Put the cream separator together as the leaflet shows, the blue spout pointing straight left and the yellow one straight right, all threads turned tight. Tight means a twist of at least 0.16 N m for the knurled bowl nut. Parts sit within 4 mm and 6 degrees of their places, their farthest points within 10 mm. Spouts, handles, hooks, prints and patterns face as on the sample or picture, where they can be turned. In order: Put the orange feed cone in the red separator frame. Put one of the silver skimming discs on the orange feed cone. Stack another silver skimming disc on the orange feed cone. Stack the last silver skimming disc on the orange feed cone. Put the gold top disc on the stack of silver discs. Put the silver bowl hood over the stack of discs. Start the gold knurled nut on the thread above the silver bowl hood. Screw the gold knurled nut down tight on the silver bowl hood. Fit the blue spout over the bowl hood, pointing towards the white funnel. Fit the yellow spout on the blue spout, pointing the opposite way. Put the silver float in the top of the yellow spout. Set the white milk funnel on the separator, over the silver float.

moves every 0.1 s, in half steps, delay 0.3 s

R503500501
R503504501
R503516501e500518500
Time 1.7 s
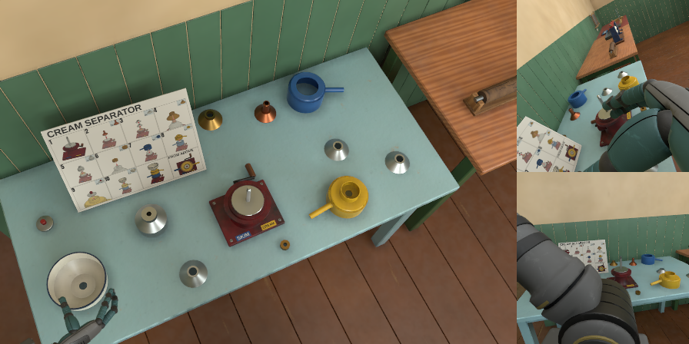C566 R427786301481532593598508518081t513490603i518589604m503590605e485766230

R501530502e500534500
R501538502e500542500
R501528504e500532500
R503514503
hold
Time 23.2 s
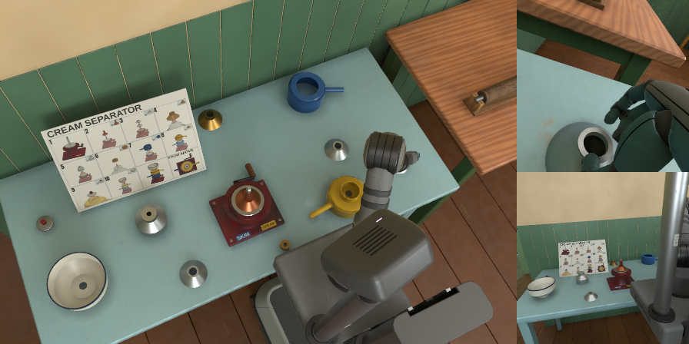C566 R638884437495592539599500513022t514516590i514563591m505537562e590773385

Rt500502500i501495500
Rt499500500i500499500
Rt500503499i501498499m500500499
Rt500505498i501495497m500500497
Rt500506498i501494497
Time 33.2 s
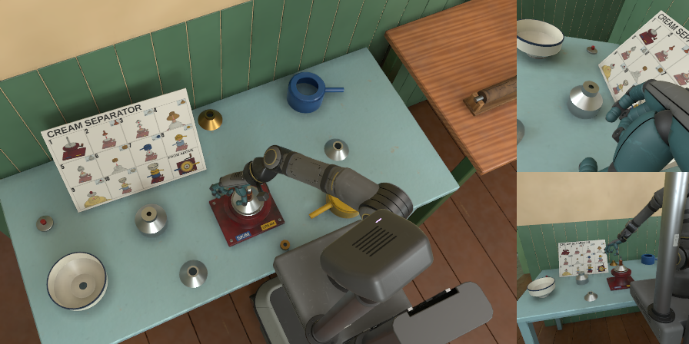C566 R495836372491592462403501526028t513511591i513567592m505536563e579755345

R432584400499460503500
R444598408498464501500
R454610417498470501500
R464622432498476501500
R475624448501480502500e418572554
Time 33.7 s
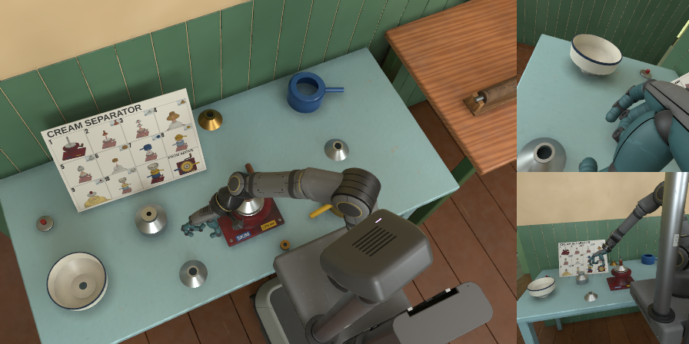C566 R479851351501592461400500497028t513511591i513567592m505536563e564760356

R485610467e434568550
R494588481501492502500e454556540
R499554492
R501528497
hold
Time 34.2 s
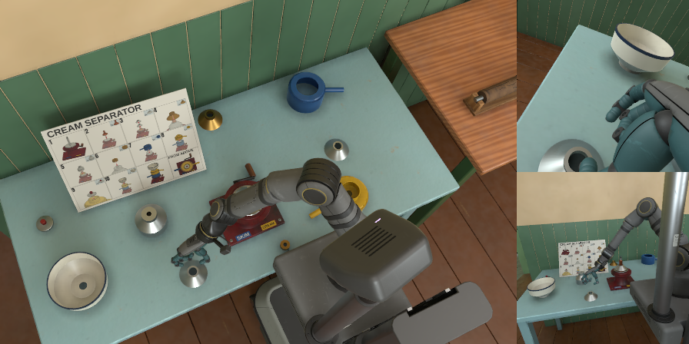C566 R474875340506592461401500484028t513511591i513567592m505536563e549773366

hold
R501498502
hold
hold
R501516502
R501534502t500503500i500497500
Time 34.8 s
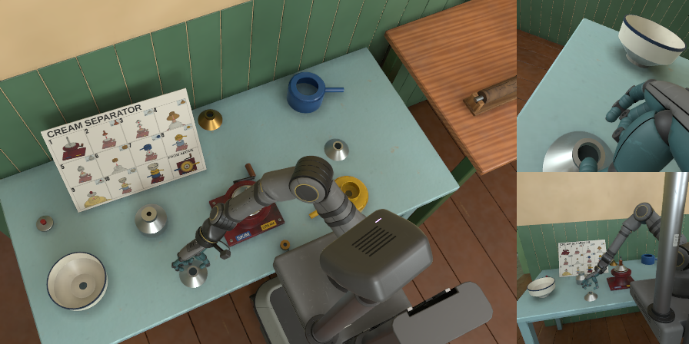C566 R474877340506592461401500483028t513511591i513567592m505536563e547776368

R501542502t500506500i500495500
R501536502i500495500
R501522502i501495500
Ri501495500
Ri501495500
Rt500496500i501495500
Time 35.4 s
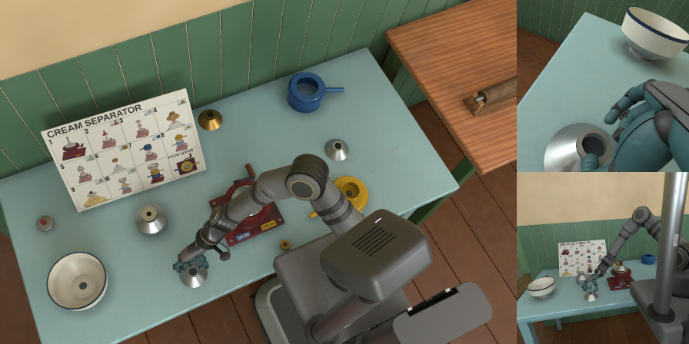C566 R474884340506592461401500483021t513516591i513563592m505536563e545781372

Ri501495500
R503500501t500502499i500499499
Rt500506498i500498498m500500498
Ri500498498m500500497
R501492502i500495498
